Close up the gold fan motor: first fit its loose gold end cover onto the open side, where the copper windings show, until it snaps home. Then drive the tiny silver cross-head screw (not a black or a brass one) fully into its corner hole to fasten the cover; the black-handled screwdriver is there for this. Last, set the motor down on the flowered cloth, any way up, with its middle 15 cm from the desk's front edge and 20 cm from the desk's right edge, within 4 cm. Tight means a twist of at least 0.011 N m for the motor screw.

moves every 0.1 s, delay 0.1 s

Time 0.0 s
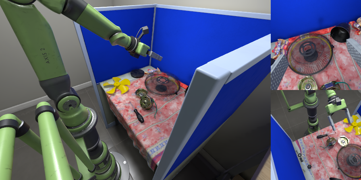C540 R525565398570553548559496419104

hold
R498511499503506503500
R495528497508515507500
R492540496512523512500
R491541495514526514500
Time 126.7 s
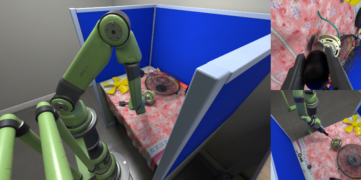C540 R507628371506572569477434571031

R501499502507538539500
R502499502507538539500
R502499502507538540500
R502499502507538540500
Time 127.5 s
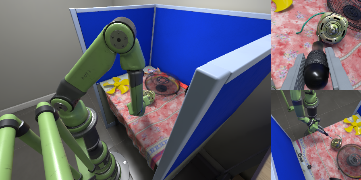C540 R508626372509563577594469514031

R504500500508537540500
R503501499508538539500
R503501499508538539500
R504501498508538539500
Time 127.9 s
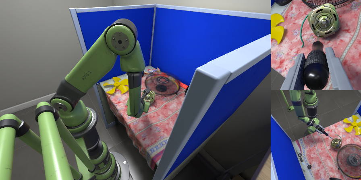C540 R509626372515561578591522465031

R504502498508537539500
R503502498508538539500
R502502498507538539500
R502503497507538539500
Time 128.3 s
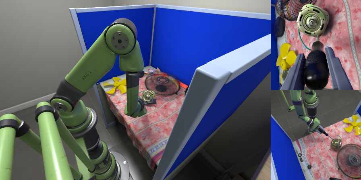C540 R510627371520563575540565435031

R502503497508538539500
R501503497508538539500
R500503497507538539500
R499503498507538539500
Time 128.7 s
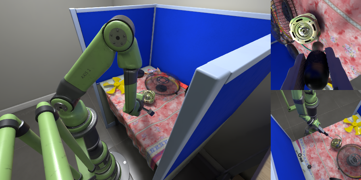C540 R511628370522567571469574441031

R498503498507538539500
R497502498507538539500
R497502499507538539500
R497502499508538539500
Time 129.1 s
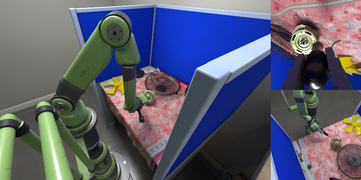C540 R510629369521572567414546478031

R497502500507536537500
R498501500505524524500
hold
R501500500500503502500
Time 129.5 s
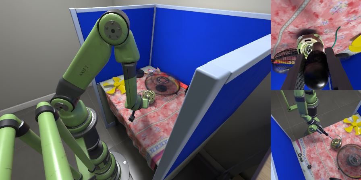C540 R508629369516574565402506517031

R501500500
hold
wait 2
R501501501
hold
